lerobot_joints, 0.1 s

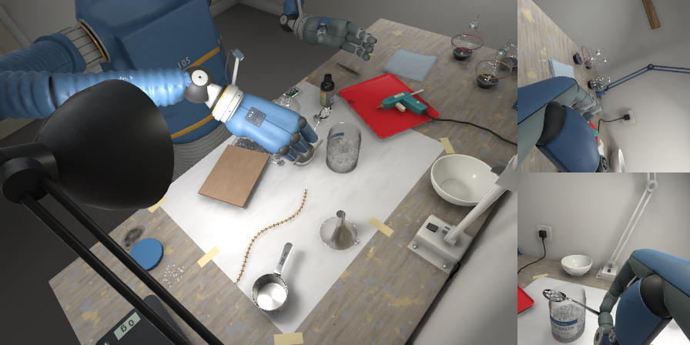R joints 117 38 63 110 -127 -40 106, 758 -43 136, 19 46 -87, 98 -3 19, 0, tips 29 61 176, 34 84 179, 11 72 102, -19 69 91. L joints 142 54 -18 144 -46 85 76, 565 404 147, 79 -59 17, -62 -74 28, 154, tips 26 17 196, 37 -167 198, 7 -168 200, -22 -169 194. Torso joints 51. Camera 1121 -464 749, -51 35 -79, 70 70 -14
{"right_j1.pos": 116.6, "right_j2.pos": 37.6, "right_j3.pos": 62.7, "right_j4.pos": 109.8, "right_j5.pos": -127.5, "right_j6.pos": -40.1, "right_j7.pos": 105.9, "right_grip.pos": 0, "right_thumb_x.pos": 29.5, "right_thumb_y.pos": 61.3, "right_thumb_z.pos": 175.6, "right_index_x.pos": 33.7, "right_index_y.pos": 84.4, "right_index_z.pos": 178.7, "right_middle_x.pos": 11.2, "right_middle_y.pos": 72.0, "right_middle_z.pos": 102.5, "right_ring_x.pos": -18.7, "right_ring_y.pos": 68.5, "right_ring_z.pos": 91.1, "left_j1.pos": 141.9, "left_j2.pos": 53.9, "left_j3.pos": -17.7, "left_j4.pos": 143.7, "left_j5.pos": -46.5, "left_j6.pos": 84.6, "left_j7.pos": 75.9, "left_grip.pos": 100, "left_thumb_x.pos": 26.5, "left_thumb_y.pos": 17.3, "left_thumb_z.pos": 196.4, "left_index_x.pos": 37.1, "left_index_y.pos": -167.0, "left_index_z.pos": 198.5, "left_middle_x.pos": 7.0, "left_middle_y.pos": -167.7, "left_middle_z.pos": 199.6, "left_ring_x.pos": -22.1, "left_ring_y.pos": -168.6, "left_ring_z.pos": 193.7, "t1.pos": 51.2}

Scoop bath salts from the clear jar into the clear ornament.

{"right_j1.pos": 123.6, "right_j2.pos": 36.3, "right_j3.pos": 61.0, "right_j4.pos": 117.4, "right_j5.pos": -124.1, "right_j6.pos": -50.8, "right_j7.pos": 106.2, "right_grip.pos": 0, "right_thumb_x.pos": 30.5, "right_thumb_y.pos": 67.3, "right_thumb_z.pos": 172.7, "right_index_x.pos": 34.8, "right_index_y.pos": 78.5, "right_index_z.pos": 174.7, "right_middle_x.pos": 11.2, "right_middle_y.pos": 71.8, "right_middle_z.pos": 100.9, "right_ring_x.pos": -18.7, "right_ring_y.pos": 68.6, "right_ring_z.pos": 91.0, "left_j1.pos": 142.0, "left_j2.pos": 53.8, "left_j3.pos": -17.7, "left_j4.pos": 143.7, "left_j5.pos": -46.3, "left_j6.pos": 84.5, "left_j7.pos": 75.9, "left_grip.pos": 100, "left_thumb_x.pos": 26.4, "left_thumb_y.pos": 17.3, "left_thumb_z.pos": 196.4, "left_index_x.pos": 37.1, "left_index_y.pos": -167.0, "left_index_z.pos": 198.5, "left_middle_x.pos": 7.0, "left_middle_y.pos": -167.6, "left_middle_z.pos": 199.6, "left_ring_x.pos": -22.1, "left_ring_y.pos": -168.6, "left_ring_z.pos": 193.7, "t1.pos": 51.2}
